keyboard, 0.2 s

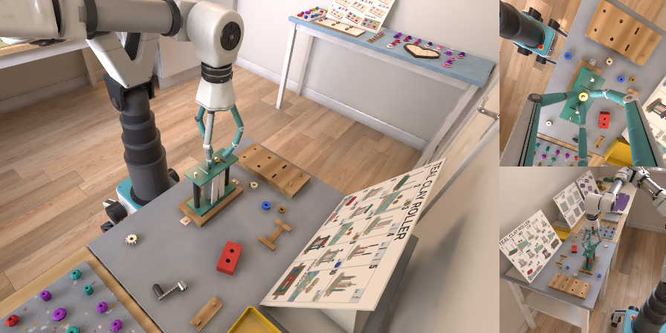R -39 471 526, 1 100 -1, 73 -1 -68, 28, tips 0 -18 200, 18 12 199, -18 10 200. Base. Camera 637, 7 69 72, 100 -10 0

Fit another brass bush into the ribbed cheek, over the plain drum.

> d11 r16 s2 e2 x3 thumb 0 1 0 index -6 -2 0
